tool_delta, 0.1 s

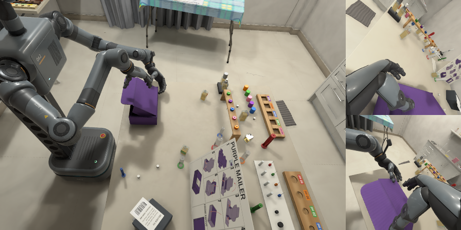R -144 731 740, -16 99 -2, 87 15 46, 96, tips 16 -13 122, 29 107 123, 6 107 124, -18 107 120. L -45 852 839, -9 21 -97, -82 -57 -5, 67, tips 17 -5 123, 27 -88 125, 6 -88 124, -16 -88 121. Base. Camera 941, 5 80 60, 100 -6 0

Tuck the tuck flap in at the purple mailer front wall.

R524503492486493513500t500495498i500504498m500505497r499505497 L500500500500500501499t497498501i500501500m500501500r500500500 B500500500
